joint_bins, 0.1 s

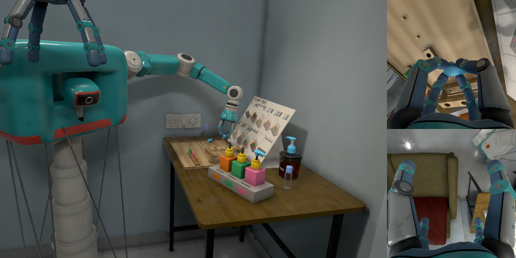R joints 111 63 -83 71 -68 106 123, 513 -319 1216, 0 0 -100, 0 100 0, 126, tips 0 -73 123, 72 0 123, 0 72 123, -72 0 123. L joints 33 90 -59 73 -73 73 49, 332 642 850, -14 -12 -98, 44 88 -17, 21, tips 0 18 123, 16 0 122, 0 -16 122, -19 0 123. Torso joints 457. Base. Camera 895 -562 1222, -51 82 -26, 84 53 3

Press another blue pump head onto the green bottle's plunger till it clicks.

128 128 128 128 128 128 128 255 128 128 128 128 128 128 128 128 128 128 128 128 136 126 129 138 122 132 144 13 128 128 128 128 128 128 128 128 128 128 128 128 128 128 128 128
